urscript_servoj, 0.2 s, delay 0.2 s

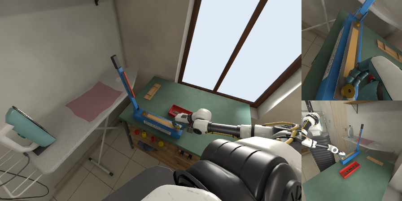R joints -42 66 110 46 -20 10, 302 -430 96, 1 0 -100, 95 30 1, 30, tips 15 24 124, 24 69 125, 6 69 125, -10 41 65, -22 40 58. Torso joints 449. Base. Head -33 46. Camera 57 -50 793, 58 -37 -72, -54 -84 0
servoj([-0.7410, 1.1575, 1.9139, 0.8019, -0.3574, 0.1745])
rq_move(175)
set_thumb([0.015, 0.024, 0.124])
set_index([0.024, 0.069, 0.125])
set_middle([0.006, 0.069, 0.125])
set_ring([-0.010, 0.041, 0.065])
set_little([-0.022, 0.040, 0.058])
set_torso([0.449])
set_base([0.000, 0.000, 0.0000])
set_head([-0.5691, 0.8075])

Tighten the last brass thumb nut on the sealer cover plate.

servoj([-0.6215, 1.2542, 1.8330, 1.5946, -0.4867, -0.7593])
rq_move(176)
set_ring([-0.010, 0.040, 0.066])
set_little([-0.021, 0.040, 0.059])
set_base([0.000, 0.000, -0.0002])
